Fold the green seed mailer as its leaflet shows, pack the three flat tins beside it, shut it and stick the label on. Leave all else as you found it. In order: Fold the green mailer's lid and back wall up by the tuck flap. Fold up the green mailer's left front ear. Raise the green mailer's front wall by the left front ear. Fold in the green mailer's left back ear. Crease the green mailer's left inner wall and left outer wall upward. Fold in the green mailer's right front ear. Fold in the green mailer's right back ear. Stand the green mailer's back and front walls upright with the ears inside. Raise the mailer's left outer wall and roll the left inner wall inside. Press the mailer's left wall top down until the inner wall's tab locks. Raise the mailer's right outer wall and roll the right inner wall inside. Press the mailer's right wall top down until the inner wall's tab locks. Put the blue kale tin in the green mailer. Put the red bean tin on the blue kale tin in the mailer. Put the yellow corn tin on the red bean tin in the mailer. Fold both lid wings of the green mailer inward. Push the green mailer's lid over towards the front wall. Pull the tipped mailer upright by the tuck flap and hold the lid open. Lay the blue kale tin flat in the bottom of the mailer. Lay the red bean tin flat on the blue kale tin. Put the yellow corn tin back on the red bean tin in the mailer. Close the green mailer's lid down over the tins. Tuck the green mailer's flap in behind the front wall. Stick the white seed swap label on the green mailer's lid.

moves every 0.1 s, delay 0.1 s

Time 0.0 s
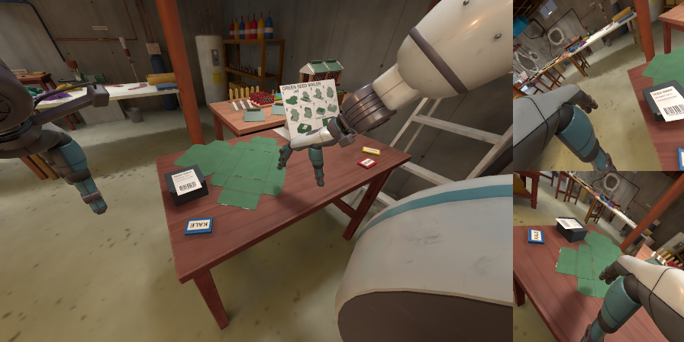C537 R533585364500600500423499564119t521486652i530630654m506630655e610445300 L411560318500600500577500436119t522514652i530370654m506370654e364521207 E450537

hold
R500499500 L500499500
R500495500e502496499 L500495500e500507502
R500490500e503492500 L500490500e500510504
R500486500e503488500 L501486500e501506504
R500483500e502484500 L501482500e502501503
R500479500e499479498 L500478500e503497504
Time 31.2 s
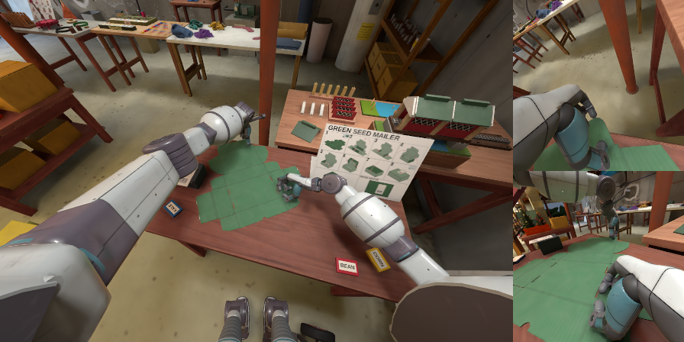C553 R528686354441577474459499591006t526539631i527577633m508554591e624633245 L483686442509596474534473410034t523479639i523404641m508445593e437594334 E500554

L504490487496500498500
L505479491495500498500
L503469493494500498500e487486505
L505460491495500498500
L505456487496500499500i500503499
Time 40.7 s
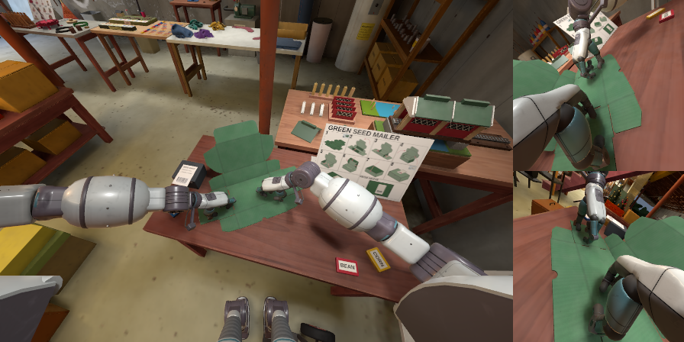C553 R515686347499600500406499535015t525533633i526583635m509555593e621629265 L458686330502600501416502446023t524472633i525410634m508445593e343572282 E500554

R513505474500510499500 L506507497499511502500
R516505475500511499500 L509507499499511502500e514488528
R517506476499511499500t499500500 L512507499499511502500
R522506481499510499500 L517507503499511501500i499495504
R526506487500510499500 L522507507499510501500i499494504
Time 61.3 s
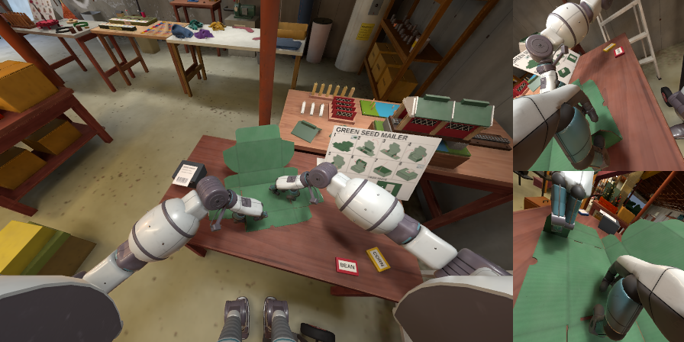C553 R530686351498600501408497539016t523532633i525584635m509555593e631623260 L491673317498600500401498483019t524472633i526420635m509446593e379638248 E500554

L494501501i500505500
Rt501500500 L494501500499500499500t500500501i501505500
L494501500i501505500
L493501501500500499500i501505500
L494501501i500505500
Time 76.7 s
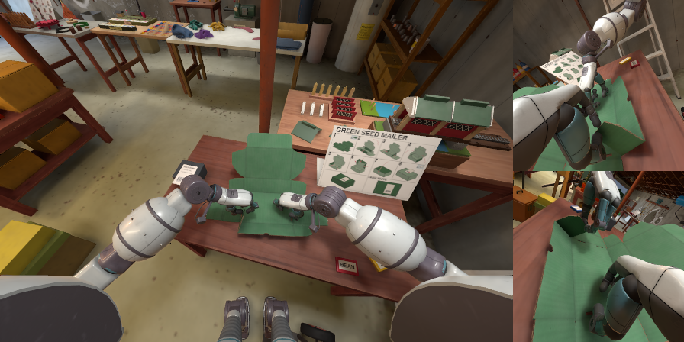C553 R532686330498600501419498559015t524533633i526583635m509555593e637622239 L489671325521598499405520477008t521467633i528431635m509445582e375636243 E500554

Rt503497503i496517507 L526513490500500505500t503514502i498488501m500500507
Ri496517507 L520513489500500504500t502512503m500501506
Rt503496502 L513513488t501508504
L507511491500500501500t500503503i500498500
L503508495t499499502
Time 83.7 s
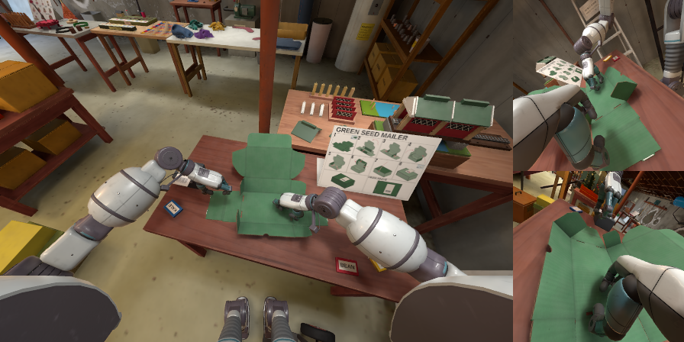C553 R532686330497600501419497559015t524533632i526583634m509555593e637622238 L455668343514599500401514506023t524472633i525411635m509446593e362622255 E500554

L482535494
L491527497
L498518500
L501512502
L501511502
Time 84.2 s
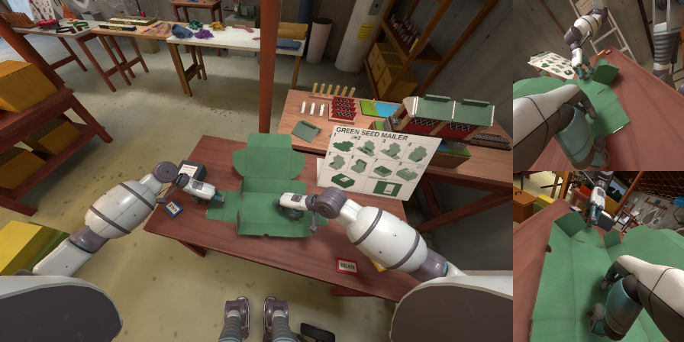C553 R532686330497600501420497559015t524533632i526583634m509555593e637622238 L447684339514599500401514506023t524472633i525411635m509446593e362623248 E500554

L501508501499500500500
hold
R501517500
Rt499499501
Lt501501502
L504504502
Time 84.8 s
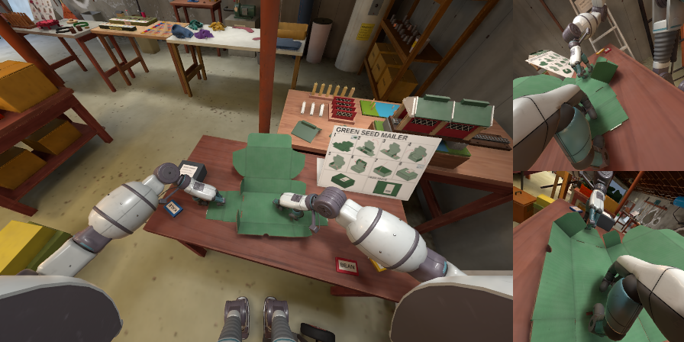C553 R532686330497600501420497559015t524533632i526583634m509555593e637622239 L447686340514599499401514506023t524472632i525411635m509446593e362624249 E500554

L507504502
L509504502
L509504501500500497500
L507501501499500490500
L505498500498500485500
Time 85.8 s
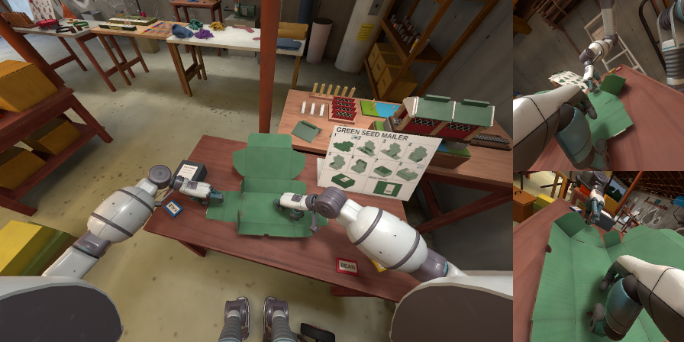C553 R532686330497600501420497559015t524533632i526583634m509555593e638622238 L450680340543590498410543505029t525477635i525411635m509446593e366628245 E500554

L512488500500500504500t499491497
L515487500500500512500t499491497
L517487500500500516500t499492498
L517487500501501517500t499492499
L517488501501501517500t499493499
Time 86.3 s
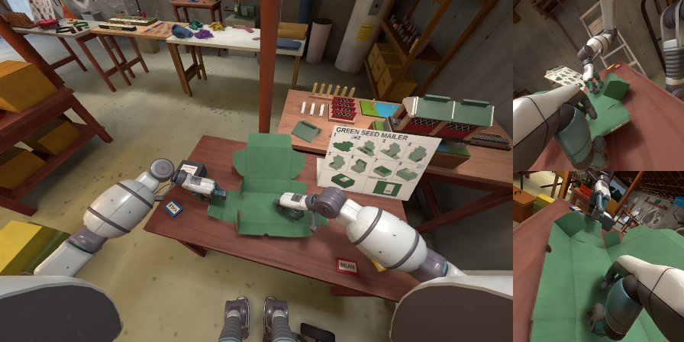C553 R532686330497600501420497559015t524533632i526583634m509555593e637622239 L454673340528596498404528505023t524472632i525411635m509446593e363625248 E500554

L516489501501500514500
L517490501500499509500t500497500
L518492501500500504500
L520494500t500500501
Ri496518508 L522496500500500499500t500501501
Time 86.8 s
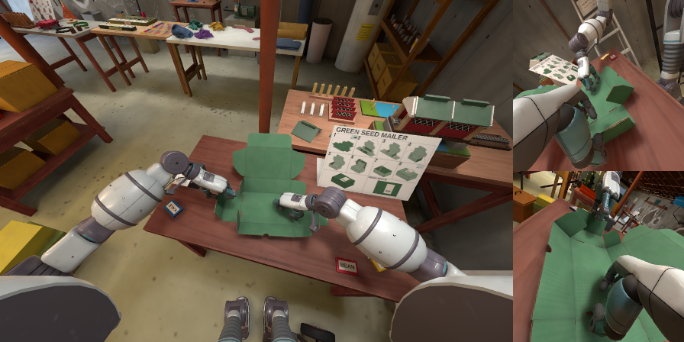C553 R532686330497600501420497559015t524533632i526583634m509555593e637622238 L461668339510599500401510506019t524468632i525411635m509446593e363623256 E500554

L524498500499500498500t500501501
L526498500499500496500t501501501
L527496501500500495500t501501501
L527494500500500495500
L526494500500500496500t501500500
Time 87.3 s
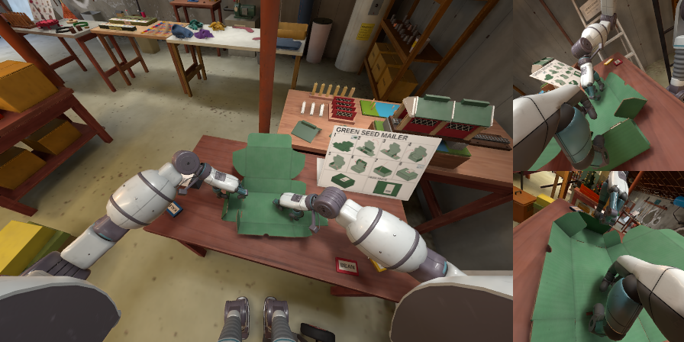C553 R532686330497600501420497559015t524533632i526583634m509555593e637622238 L476664338517599499402517506023t524471634i525411635m509446593e371628260 E500554

L517497501500500497500t501500500
Lt500501500
L500501502
hold
L500501501499500500500
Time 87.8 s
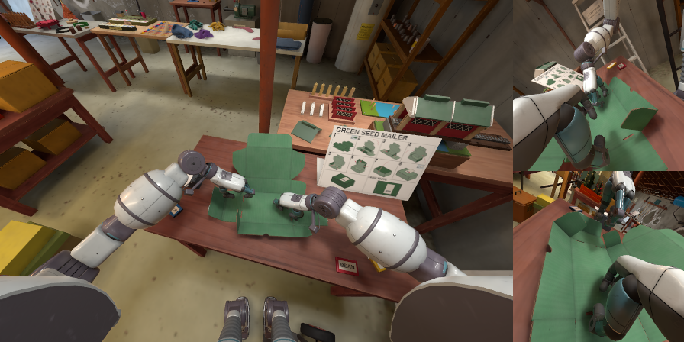C553 R532686330497600501420497559015t524533632i526583634m509555593e637622238 L480663338519598500402519506023t524472634i525411635m509446593e373630261 E500554

Rt499498501
L497500502
L482495505500498501500
L466489507499495501500
L460490509496487498500
L462497508493480493500e480492466
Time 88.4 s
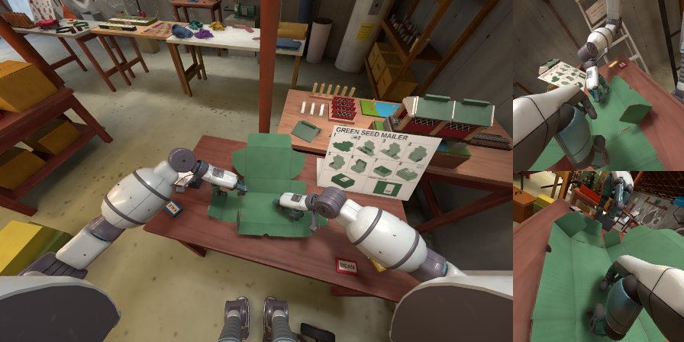C553 R532686330497600501420497559015t524533632i526583634m509555593e637622238 L471659339519598499402519500023t524472634i525411635m509446593e368626259 E500554

Rt500498500i496519508 L465502506492476491500e483495459
L466503504492476491500e484494457
L468505500492476491500
Rt500499500 L470507497491475491500
L474510497490476491500
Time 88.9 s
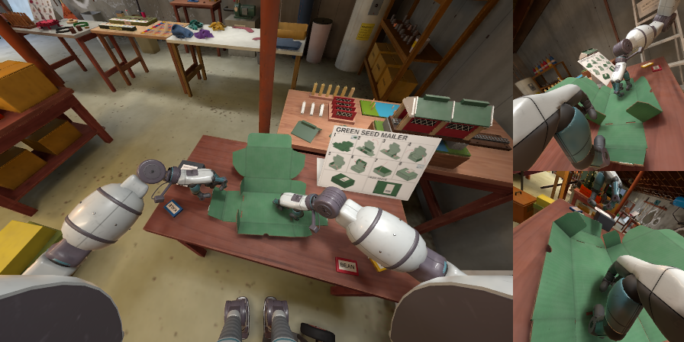C553 R532686330497600501420497559017t524532632i526583634m509555593e637622238 L453660340535594496415530456023t524472634i525411635m509446593e359622239 E500554

L479511498489477492500
L484514500488477492500
L486515502487477493500
L487517503486478493500
L487517504486478493500
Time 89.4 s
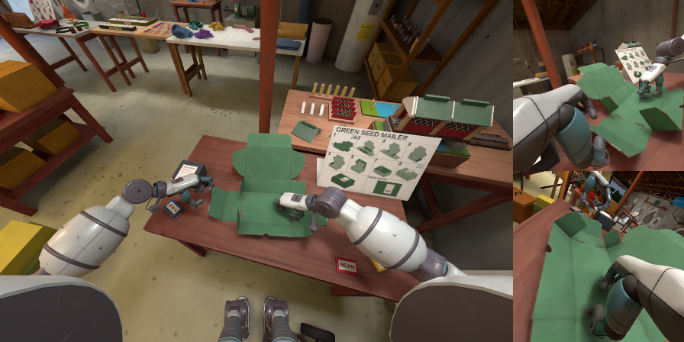C553 R532686330497600502420496559017t524531631i526583634m509555593e637622238 L444665339551586495447526420023t524472634i525411635m509446593e357621221 E500554

Rt501499500 L487517504486477492500
L488515504487479493500e511508480
L493510502492487496500
Rt500499501
Rt500501500
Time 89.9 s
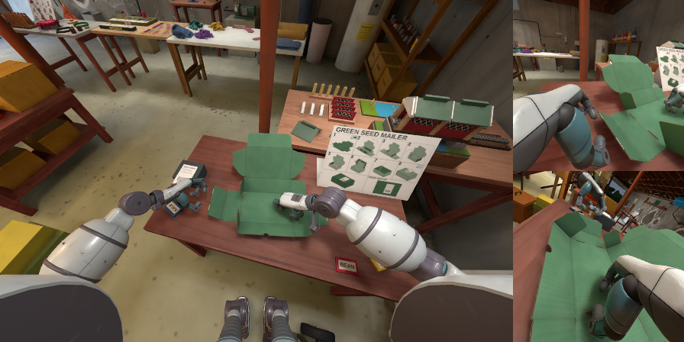C553 R532686331497600502420496559017t524531631i526583634m509555593e637622239 L439671341562578496478513403023t524472634i525411635m509446593e361624212 E500554

L501502502
Rt499502500
Rt499502501
L503509502497497499500
Rt500500502 L510524501493492496500
Rt500500502 L517532500491489495500
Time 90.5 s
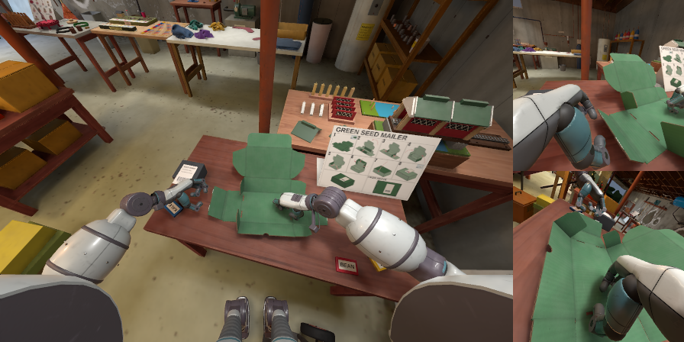C553 R532686331497600501420497559015t524533632i526584634m509555593e637622239 L440674341563578496481511402023t524472634i525411635m509446593e362625212 E500554

Ri496518508 L522529500492490496500
L525522501494492499500
L526516501495495500500
Rt500499502 L525510500
L523506500499499501500
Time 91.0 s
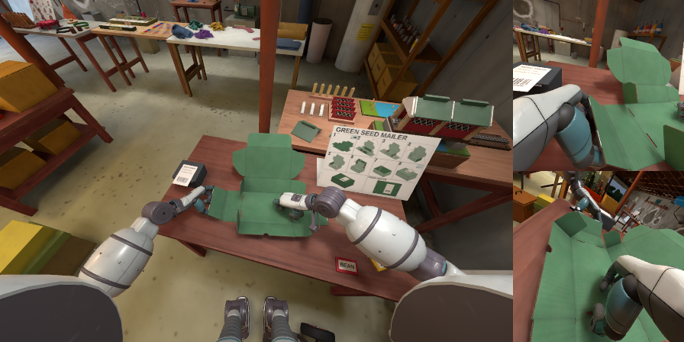C553 R532686331498600501419497559015t524534632i526584634m509555593e637623239 L452685340567574496495499400023t524472634i525411635m509446593e375635209 E500554

Ri496517508 L520502501
L516498501
Rt500498502 L512495501501501500500
L509491500501502500500
L509487500502503500500t502501500
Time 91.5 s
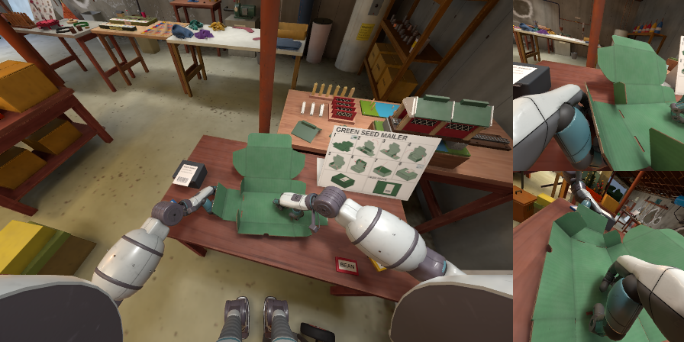C553 R532686331498600501419498559015t524534633i526584634m509555593e637622239 L461684340567574497495500400023t523472633i525411635m509446593e381639209 E500554

L508485501503504499500
L509486502505506499500i500501499
Ri496516508 L510487502507508498500e490495507
L510489502510511497500e486493511
Rt501497502 L510492502512513497500i500501500
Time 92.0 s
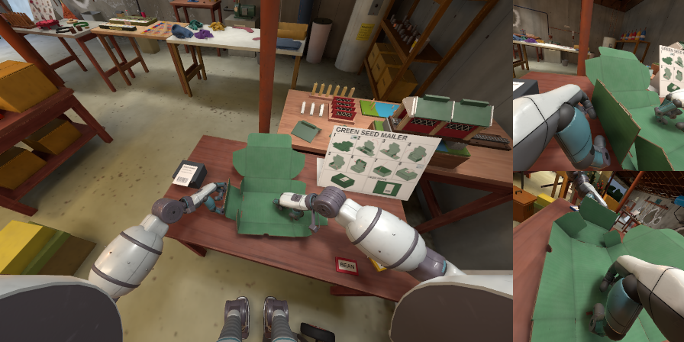C553 R532686330498600501419498559015t524534633i526584634m509555593e637622239 L465676339568573497485510402024t525473633i525411635m509446593e378638212 E500554

L511494502510511498500
L515494502505506498500
L516496501
L511500501500501500500
L497503502
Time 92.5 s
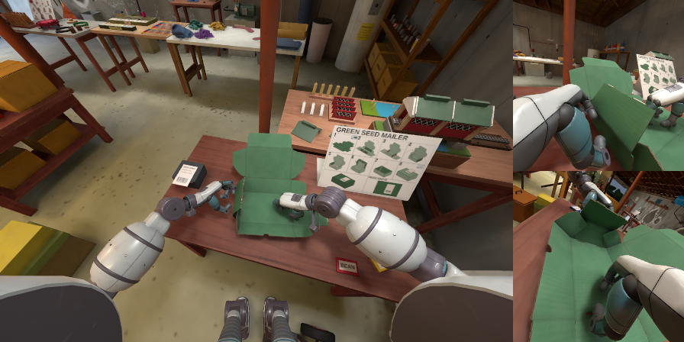C553 R532686330498600501419498559015t524533633i526583634m509555593e637622239 L472672339570572497473522406023t525473633i525412635m509446593e375636216 E500554

L479503503500500501500
Ri497516508 L465500504500500503500t499500500
L458496504500500505500i499499501
L465495504500500505500i500499501
L483498503
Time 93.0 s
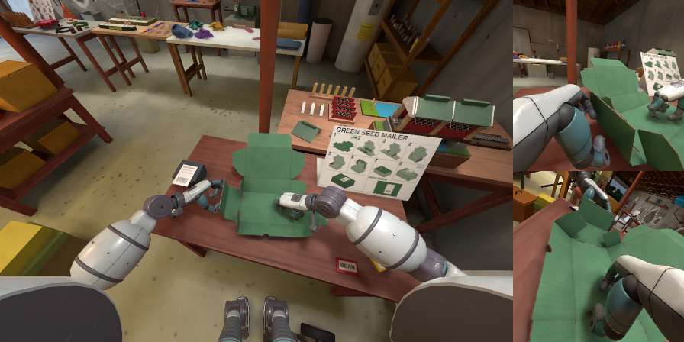C553 R532686330498600501419498559015t524533633i526583634m509555593e637622239 L458672340565576497472521406024t524473633i525412635m509446593e367630216 E500554

hold
hold
Ri496516508 Li500500499
L500501501
L500498502500502502500t500498500i500502500
L498479504505509508500t500495500i500505500
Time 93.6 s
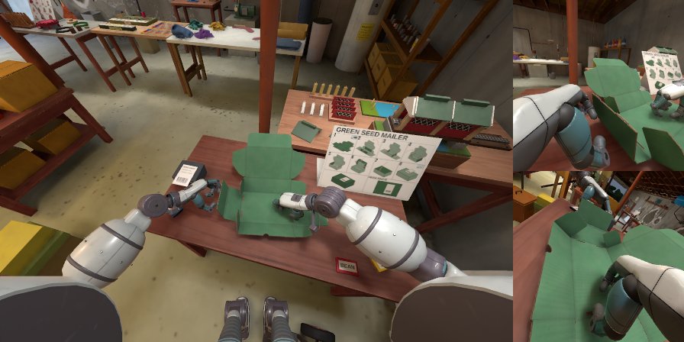C553 R532686330498600501419498559015t524533633i526583634m509555593e637622239 L455671340565576497472520406024t524473633i525411635m509446593e364628215 E500554

L498459506510516515500t500497500i500502500
L499452506513520518500t501495499i501504499m500500499
L505456505513521519500t500501500i500501500m500500501
L522468501510519518500t500499500e495492541
R501515500 L538480497506517516500t500497499i500505499m500500499e511508544
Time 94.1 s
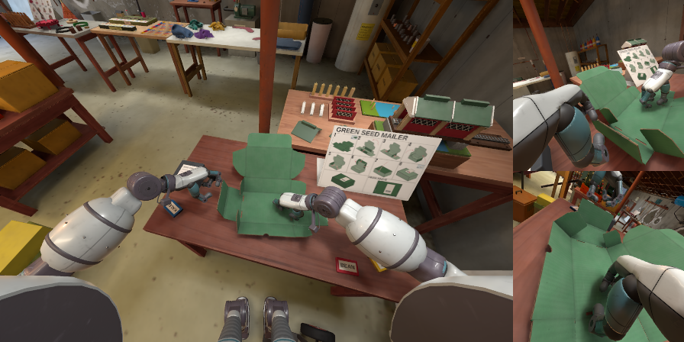C553 R532686330498600501419498559015t524533633i526583634m509555593e637622239 L455654341542591497442525422016t524468633i526416635m509446592e354617230 E500554

R501503499i496517508 L549491494504516514500t500501500i500501500m500499500e523518545
R501489499t500498501 L552498493503514513500t500499500i500502500
R499474500 L554501492503513513500t500501501i500498501m500500501
R499463499500499499500t499501499i500499499 L553503490503513513500
R506461494501495502500i503487494 L549512490503513512500i500498500
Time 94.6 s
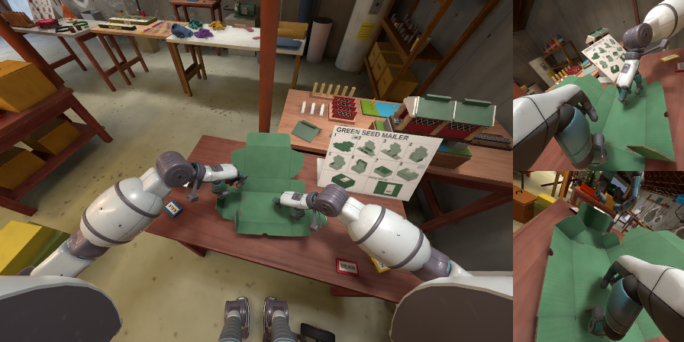C553 R532678329499600500419499559025t524531634i522600642m509555593e639620239 L481649336513599498417510446015t524467633i526418635m509445593e369628257 E500554

R514467488501490505500t500502500i503486494 L543524491502512511500
R523476482501484509500i502490495 L530538494501507507500
R529482479502480512500e540441489 L516547498
R530487476502479513500e531450481 L505553499
R528489475502480513500e520466476 L500551500
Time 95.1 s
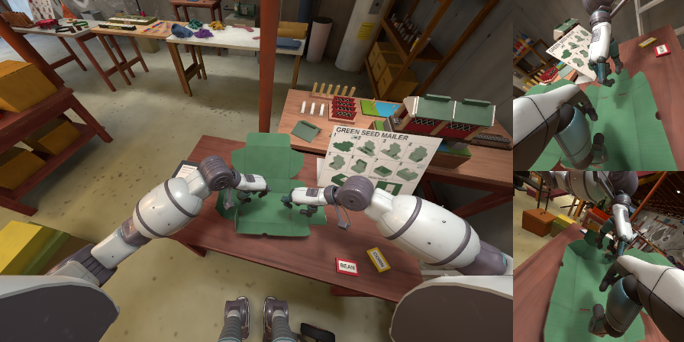C553 R540664323488599503409488541015t524533634i526584635m509555593e653600238 L496663334499600500409499458016t524467633i526416635m509446593e381634263 E500554

R524499475501487514500e515473475 L500543499
R523513476499496515500e511478474 L500534499
R521522478498502515500e504491469 L500524500
R519528478498506515500 L500519500
R516531478497507514500 L500515499
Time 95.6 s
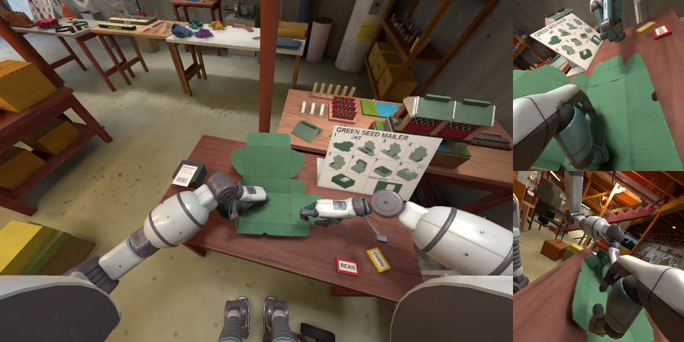C553 R551664311464593502410464524015t524533634i526584635m509555593e661587224 L497683335500600500409500457016t524467633i526416635m509446593e383638257 E500554

R511522486498505509500 L500513499
L499515498
L499516498
R500502501 Li499498502
Lt500498500i500501501m500500498
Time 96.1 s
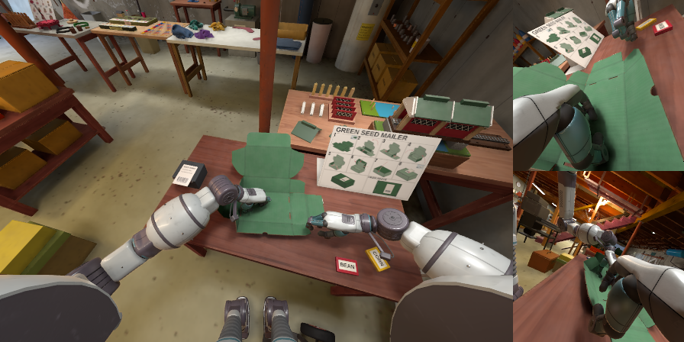C553 R555673306451587503417453531015t524533634i526584635m509555593e658593213 L497686336500600501410501457016t524467632i526416633m509446593e384639257 E500554

Lt500495500i500504501m500501496
L499515499t501492499i501507500
Lt501492499i501507500m500500496
R500499502 Lm500500496
R500497503 Lt500498501i500504501m500500496
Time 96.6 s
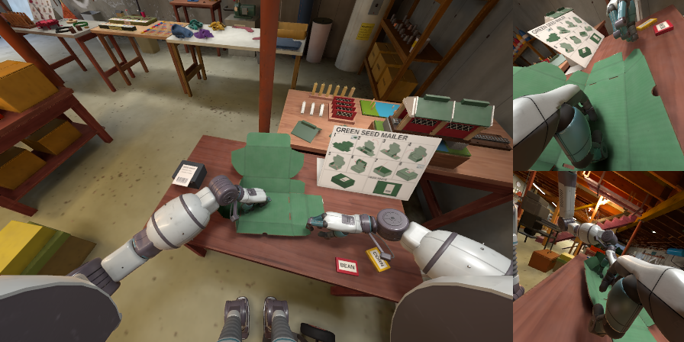C553 R555673305452587502417453531015t524533634i526584635m509555593e658592213 L497687335501600501410501457008t524461630i526419631m509446589e384639257 E500554

R500497503 Lt500501502i500502502m500500496
Lt500503503i500501503m500500496
Lt500505503i500500503m500500496
Lt500506503m500499497
Li499499503m500499499
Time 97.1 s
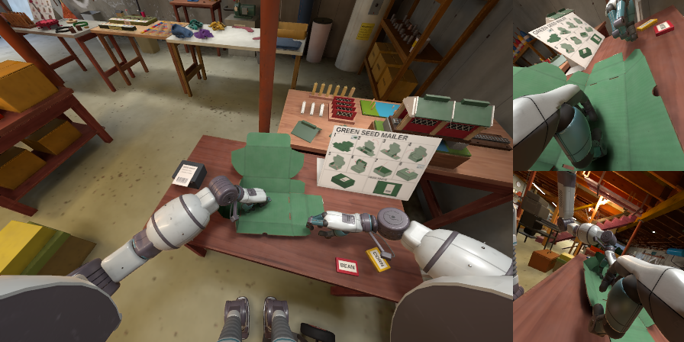C553 R556672306452587502417453531015t524533634i526584635m509555593e658592213 L498687336502600501410502457006t525459630i526420631m509446582e384639256 E500554

R497506502t500495499i499504500 Lt500507503i499498503m500499502
R493521504i499505500 Li499497504m500500504
R487528506t500495500e486527503 Lm500501505
R481522506500501500500e487524506 Lm500501505
R477510506e491516508
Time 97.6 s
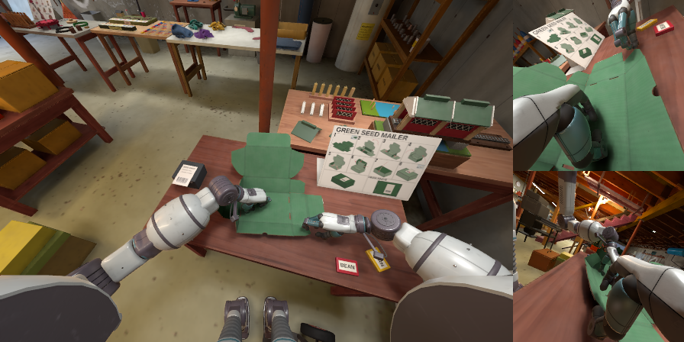C553 R553679307451587502417453531022t524529633i525588635m509555593e654599214 L498687336502600501410502457008t525461630i526420631m509445585e384639256 E500554

R477500506e495510510 Lm500500502
R480493509e497507512
R487485514500500500500e501500515
R491479517500500496500e506491522
R488480518500500491500
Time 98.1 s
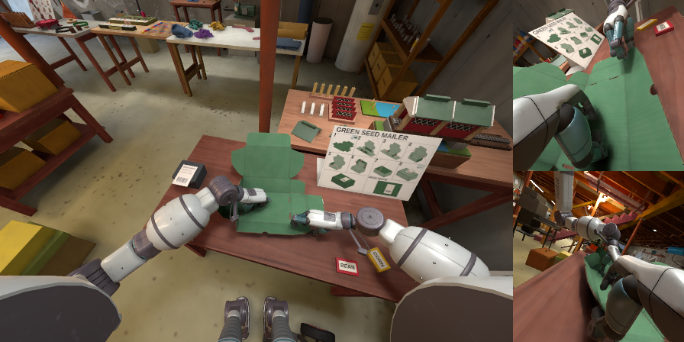C553 R543678311452588502417454532024t524527633i525589635m509555593e652603220 L498687335502600501410502457008t525461630i526420632m509446588e384639256 E500554

R483484517499500488500 Li499498503
R478487515499500487500t500501499 Lm500500499
R475491513500500488500
R472495510500500490500
R472499506500500491500
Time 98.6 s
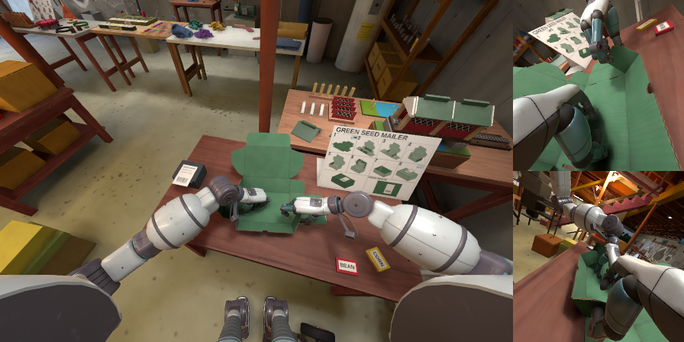C553 R534671319471596501409472532023t524527633i525589635m509555593e653601237 L498687336502600501410502457008t525462630i526420631m509446588e384639256 E500554

R471504502500500493500t500501500
R472508499500500495500
R476512495499501495500
R482514493500501496500
R487516491500500497500
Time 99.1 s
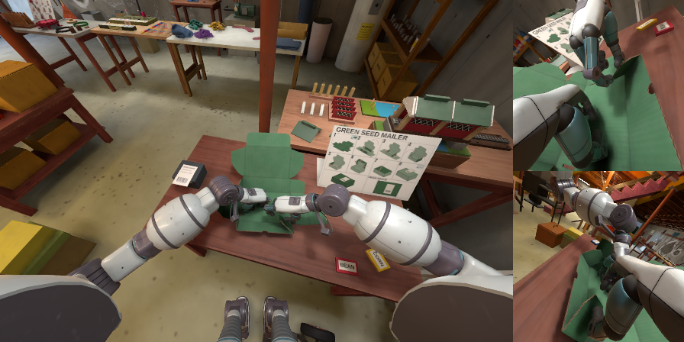C553 R520674319483599501407484532023t524528633i525589635m509555593e643615244 L498687336502600501410502457008t525462630i526420631m509446588e384639256 E500554

R492514492
R496510495
R500503499
R505495504500500501500
R512486509500500503500
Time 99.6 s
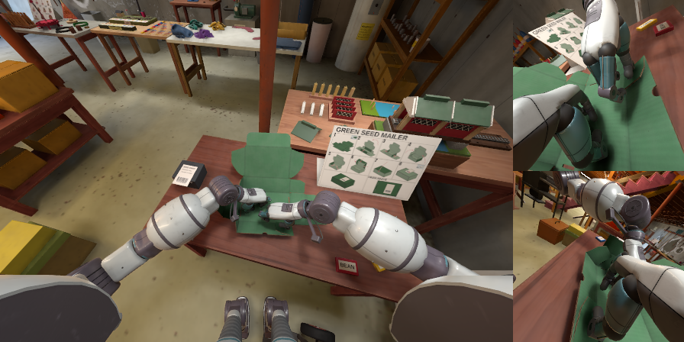C553 R517679316486599501406486532023t524528633i525589635m509555593e639619243 L498687336502600501410502457008t525462630i526420631m509446588e384639257 E500554

R520478513500500504500
R526472514500500504500t500499501
R532468510500500504500t500499500
R529472504
R516485501
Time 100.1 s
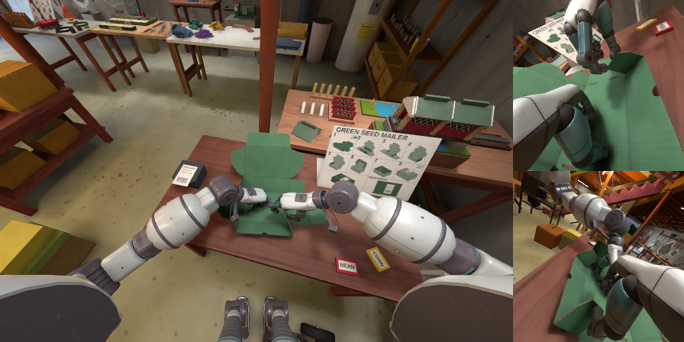C553 R528667321480598501407480532023t524528633i525589635m509555593e649606243 L498687336502600501410502457008t525462630i526420631m509446588e384639256 E500554

hold
hold
hold
hold
hold
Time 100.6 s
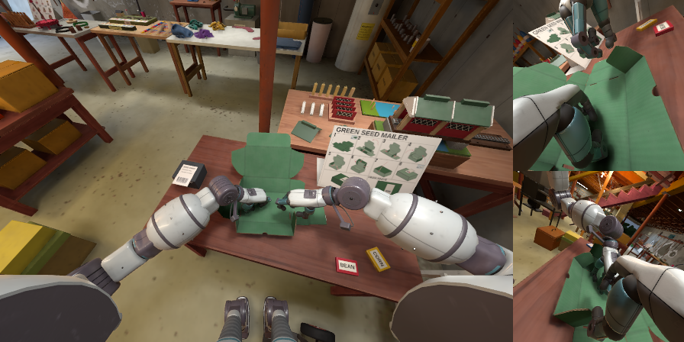C553 R532663321479598501407480532023t524528633i525589635m509555593e653601242 L498687336502600501410502457008t525462630i526420631m509446588e384639256 E500554

R500502500
hold
hold
hold
R513498516504495502500
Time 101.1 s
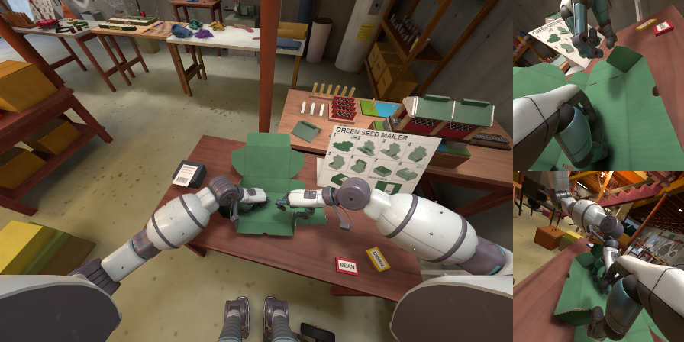C553 R532663321479598501407480532023t524528633i525589635m509555593e653601242 L498687336502600501410502457008t525462630i526420631m509446588e384639257 E500554

R526495531508491505500
R534494539510489506500
R533496539511489505500 Lt500504503
R529499541511490505500 Lm500500499
R525504542512491506500
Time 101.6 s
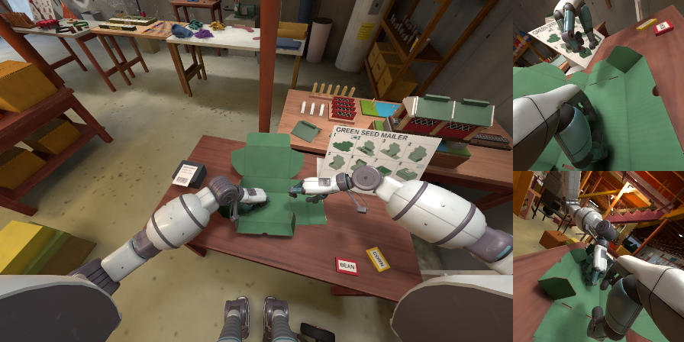C553 R545660338470595513406469512023t524528633i525589635m509555593e654597244 L497687336501600501410502457009t525462630i526420632m509446587e384639257 E500554

R520511544513494506500
R514518545513497507500
R509524543513499507500 Lm500500501
R506529538512500505500
R501534524508500502500 Lm500500502
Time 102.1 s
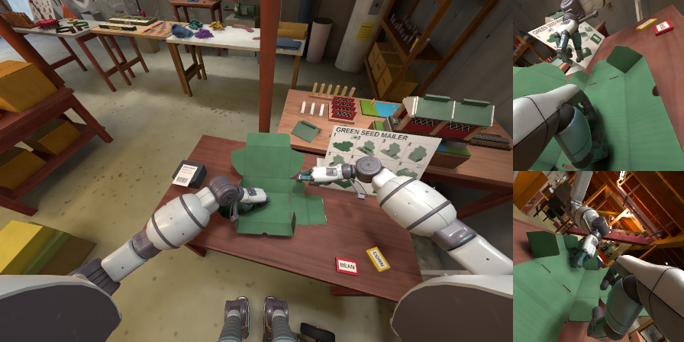C553 R553668361456585530411455496023t524528633i525589635m509555593e644612248 L498687336501600501410502457009t525462630i526419632m509446587e384639256 E500554

R495535511
R486525503
R478510500500501499500e493507503 Lt499505503m500500501
R479496493e502499498
R484489486e509493493 Li499498503m500500501
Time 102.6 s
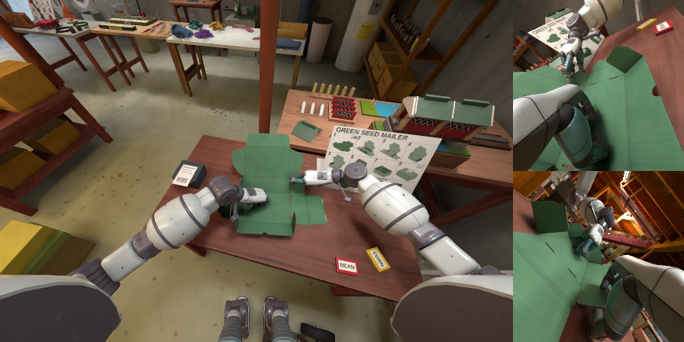C553 R547679365455583534411455494023t524527633i525589635m509555593e634623250 L498687335501600501410502457009t525462630i526419631m509446589e384639256 E500554

R488484482500500496500
R487485480499500492500 Lt500504503
R483488482499500489500t500501500 Lm500500499
R479491484499500488500 Lm500500498
R474493488499500488500
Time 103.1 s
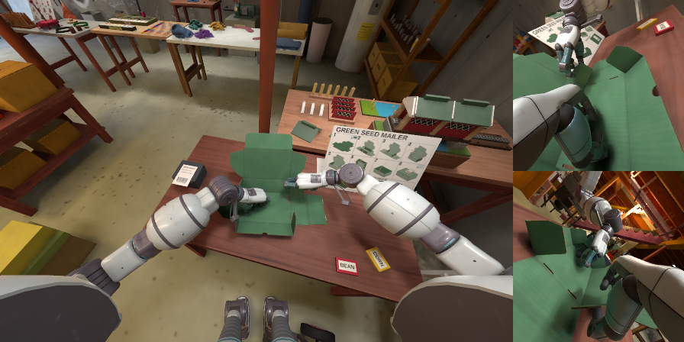C553 R540672355467588534406467495024t524527633i525589635m509555593e641615249 L497687336501600501410502457009t525462630i526419632m509446589e384639257 E500554

R472496492499500489500
R471500497499500491500
R470503501499500493500
R471506506499500494500
R474509511500500495500t500501500
